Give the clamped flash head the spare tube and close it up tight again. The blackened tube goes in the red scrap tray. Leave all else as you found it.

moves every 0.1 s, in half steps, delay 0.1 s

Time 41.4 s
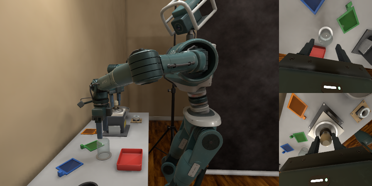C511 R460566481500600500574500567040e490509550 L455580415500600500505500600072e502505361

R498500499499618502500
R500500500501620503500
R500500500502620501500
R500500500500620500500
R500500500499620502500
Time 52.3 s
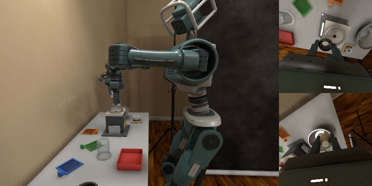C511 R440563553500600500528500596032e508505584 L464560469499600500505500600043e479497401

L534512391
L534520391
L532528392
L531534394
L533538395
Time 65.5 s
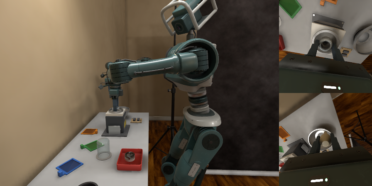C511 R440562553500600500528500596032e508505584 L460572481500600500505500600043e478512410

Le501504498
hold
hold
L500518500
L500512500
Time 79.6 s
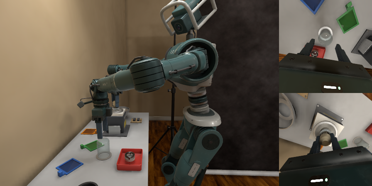C511 R460567481500600499548499412032e491513551 L455580415500600500505500600070e503510360

R503502503503618499500
R503502503503620499500
R504502501503620499500
R504502501503618499500
R504502501503618499500
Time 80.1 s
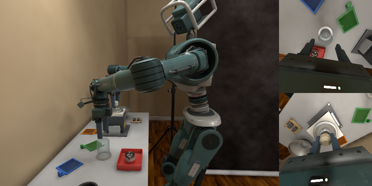C511 R460567481500600499445499417032e491516551 L455580415500600500505500600070e503510360

R504502501503604499500
R504502501503582499500
R502502501503550499500
R502502501503520499500
hold
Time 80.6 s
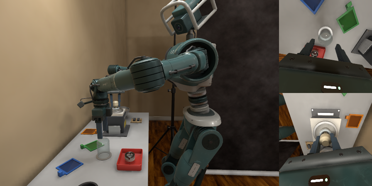C511 R460567481499600499401499484032e492519550 L455580415500600500505500600070e503510360

hold
R502502501501500498510
R502502501501500498508
hold
hold
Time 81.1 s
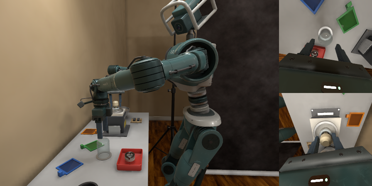C511 R460567482500600499401500486040e492519550 L455580415500600500505500600070e503510360

R500498500500488500500
R500498500500462500500
R500500500500432500500
R500500500500406500500
R500500500500388500500
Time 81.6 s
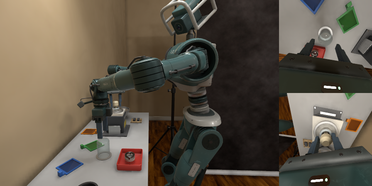C511 R460567482500600500408500460040e491518550 L455580415500600500505500600070e503510360

R500498500499382497500
R500500500499382497500
R498500499500382500500
R500500500500380500500
R500500500498380499500
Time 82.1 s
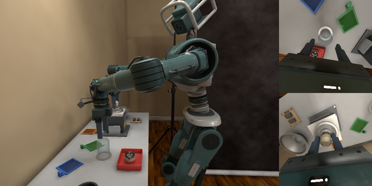C511 R460567482500600500489500401040e491515550 L455580415500600500505500600070e503510360

R500500500499380497500
R500498500501380498500
R500500500500380500500
R500500500498382499500
R500500500499382497500
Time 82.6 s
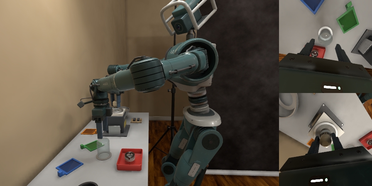C511 R460567481500600501584500445040e490512550 L455580415500600500505500600070e503510360

R498500499499382497500
R498500499498380499500
R500500500500380500500
R502500501500380500500
R501500498499380497500
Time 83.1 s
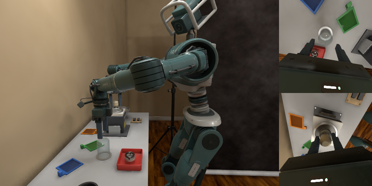C511 R460567482500600500587500549040e490510551 L455580415500600500505500600070e503510360

R500500500499382497500
R500500500500382500500
R500500500500380500500
R500500500500380500500
R500500500499388497500
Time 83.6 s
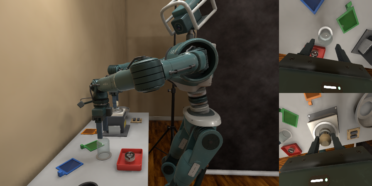C511 R460567481500600500497500600040e490508551 L455580415500600500505500600070e503510360

R500500500501406498500
R500500500500432500500
R500500500500466500500
R499500502500490500488
hold
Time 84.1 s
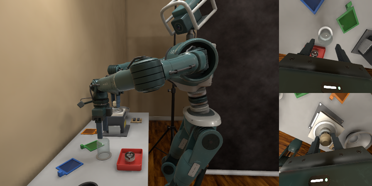C511 R460567481500600500431500573040e490507551 L455580415500600500505500600070e503510360

hold
hold
R498500499500512500500
R498500499500538500494
R500500500500568500500
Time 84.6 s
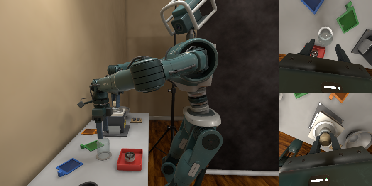C511 R460567482500600500436500577032e490507551 L455580415500600500505500600070e503510360

R500500500499596502500
R500500500501612503500
R497500501502618501500
R497500501502618501500
R499500502501620503500
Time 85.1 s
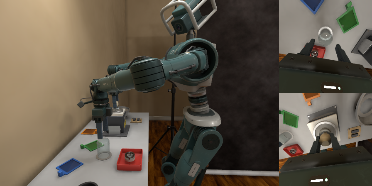C511 R460567481500600500523500597032e490509551 L455580415500600500505500600070e503510360

R499500502501620503500
R499500502502620501500
R499500502502618501500
R499500504502618501500
R501500504502620501500 L500500500
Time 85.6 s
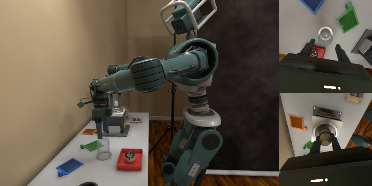C511 R460567481500600499597500525032e490510551 L455580415500600500505500600070e503510360

R501500504502620501500
R501500504502620501500
R501500503502620501500
R503500503504620501500
R503500503504618501500
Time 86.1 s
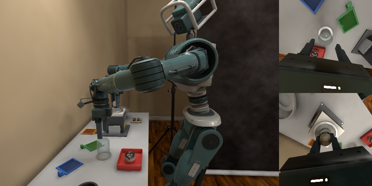C511 R460567481500600499566499425032e490513551 L455580415500600500505500600070e503510360

R503500503503618499500
R503500503503618499500
R503500503503620499500
R504500501502620501500
R504500501504620499500
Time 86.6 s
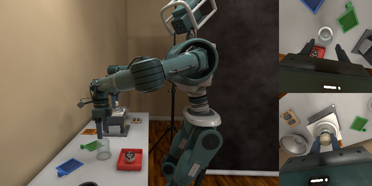C511 R460567481500600499464499407032e491515551 L455580415500600500505500600070e503510360

R504502501503618499500e503522492
R504502501503610499500
R504502501503594499500
R502502501503570499500
R502502501501538498500
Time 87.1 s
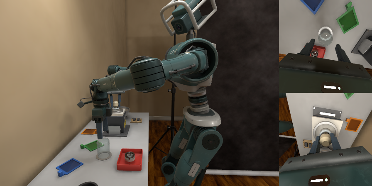C511 R460567481500600500403500475033e492520550 L455580415500600500505500600070e503510360

R502502501500514500500
hold
hold
R500500500500500500500
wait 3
R500500500500500500514 L499524502
L497552501
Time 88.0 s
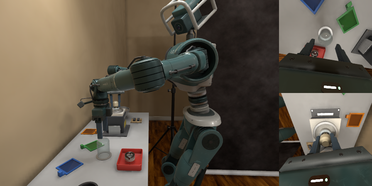C511 R460568481500600500401500485032e492520549 L455580415500600500505500600070e503510360

L500572500
R500496500500496500500 L500576500
R502478501500472500500 L500564500
R501458503501442498500 L500546500
R499444508501414498500 L499524502
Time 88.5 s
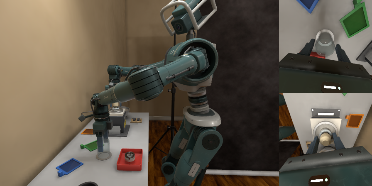C511 R460566481500600500403500477046e491519550 L455597415500600500505500600070e502517363

R498442516498396499500 L500508500500500500482
R497460537498388499497
R496480558498388499500
R496496573501388498497
R495504579501386498496
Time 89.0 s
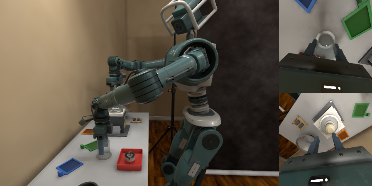C511 R460555489500600500459500409043e492511556 L455600415500600500505500600057e501519363

R495508579501386498500
R495510579498386499500 L500498500500500500493
R495512579498386499500
R496516577501386498495
R497518575501386498500
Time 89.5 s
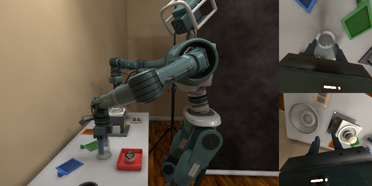C511 R458556510500600500558500418039e500510572 L455600415500600500505500600057e501519363

R497522575498386499500 L500500500
R496526573498388499500
R496528573501388498496
R496532571501386498500
R497534569498386499500
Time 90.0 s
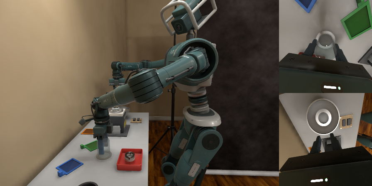C511 R457563530500600500600500507030e509511584 L455600415500600500505500600057e501519363

R497538569498386499500
R497540569500386500495
R496544564501386498500
R497544563501390498500
R499538551498410499500
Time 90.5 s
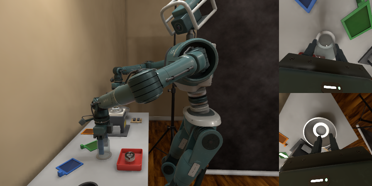C511 R456573548500600500544500590025e517513591 L455600415500600500505500600057e501519363

R499528538498432499500
R499514521500462500500
R498504506
hold
hold
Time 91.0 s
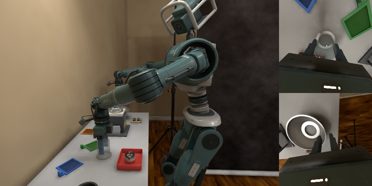C511 R455579556500600500494500600025e520514593 L455600415500600500505500600057e501519363

hold
L500480500
L500456500
L499428502e502464488
L501410504
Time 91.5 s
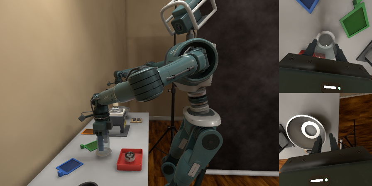C511 R455579556500600500495500600025e520514593 L455593415500600500505500600057e502517362

L500398511
L501398522
L502402537
L504408550
L503416563e464466536
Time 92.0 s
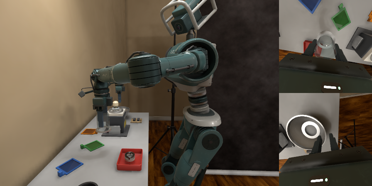C511 R455579556500600500495500600025e520514593 L456567421500600500505500600057e501507362

L504424573
L506436585
L508446592
L508456596
L507462600
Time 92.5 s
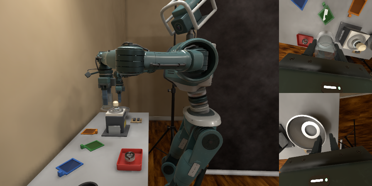C511 R455579556500600500495500600025e520514593 L457550442500600500505500600057e490500374

L506470602e460480583
L508478603e467478586
Re498502499 L508486605
L508496603
L507510587
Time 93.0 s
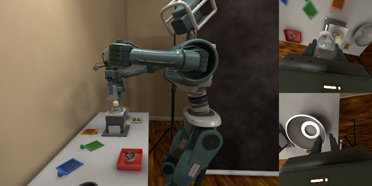C511 R455579556500600500495500600025e520514593 L459543470501600500505500600057e480495397

L506536566
L502548537
L500554513
L501552498
L501546498
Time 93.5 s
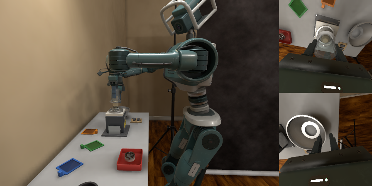C511 R455579556500600500495500600025e520514593 L460554482501600500505500600057e478499410

L500540500
L500536500
L501522498
L500506500
hold
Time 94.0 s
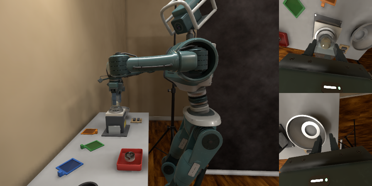C511 R455579556500600500495500600025e520514593 L460563481500600500505500600057e478505410

hold
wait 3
L500506500
L498512499
L498516499
L500516500499502502500
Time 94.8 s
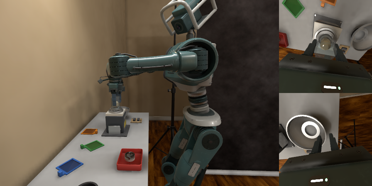C511 R455579556500600500495500600025e520514593 L459564482500600500505500600057e478506410

L500516500
L500514500500500500500
L500508500
hold
hold
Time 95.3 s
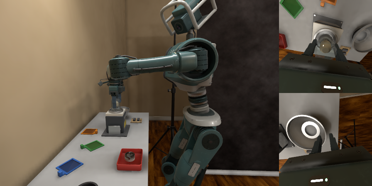C511 R455579556500600500495500600025e520514593 L459567482500600500505500600057e478507410

R500520500 L500500500500500500515
R502540501
R502548501
R500544500 L500496500500500500505
R500536500 L500470500
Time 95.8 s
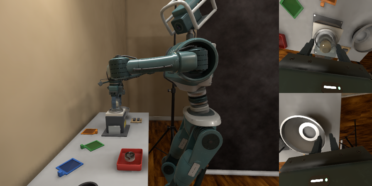C511 R455587556500600500495500600025e520516592 L459567482500600500506500600073e478507410

R502528501 L501440496500500500504
R500514500 L502420484
R500504500500500500475e500502500 L506418466500500500506e504454465
Re496498499 L509446433e512466436
L512482405500500500505
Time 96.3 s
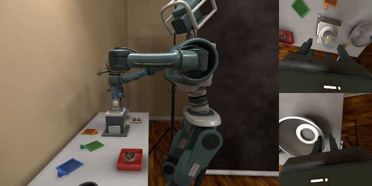C511 R455592556500600500495500600018e519519592 L460551476499600500506500600083e478500406

L515502391
R500500500 L516506389499500497506
L516506389
L516506389498500499506
L516504389e560500409
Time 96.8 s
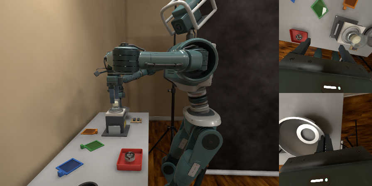C511 R455592556500600499495501600004e519518592 L465551448500600500506500600098e487500380

L515504391500500500506e569494412
L515506391
L517506392498500499504
L513502403
L511502421
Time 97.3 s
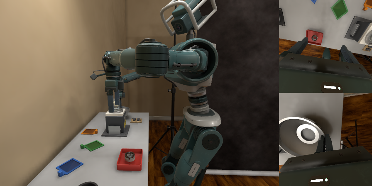C511 R455592556500600499495501600004e519518592 L469552419499600500506500600110e506500357

L508502454
hold
L498500499
hold
R500498500 L500500500
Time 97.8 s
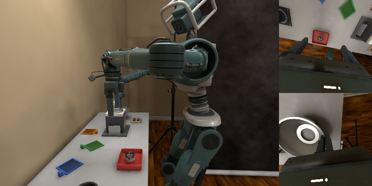C511 R455592556500600499495501600004e519518592 L470552411500600500506500600110e514501351

R500480500
R500456500
R498424499
R498402499
R498388499
